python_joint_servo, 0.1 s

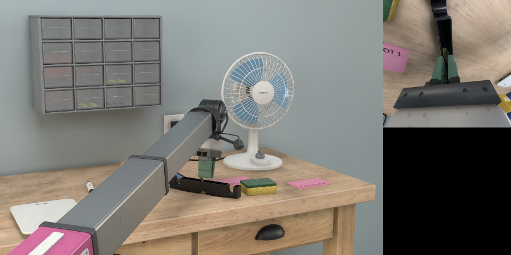R joints 1 100 311 332 1 -113 -86, 1064 -20 939, -23 2 -97, -97 8 23, 8. Camera -470 -500 1373, 93 32 -18, 32 -95 0
arm.servo_j([0.021, 1.739, 0.311, 0.332, 0.019, -1.972, -1.507])
arm.gripper.move(0.008)

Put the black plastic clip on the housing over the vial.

arm.servo_j([0.021, 1.736, 0.312, 0.332, 0.019, -1.969, -1.508])
arm.gripper.move(0.007)
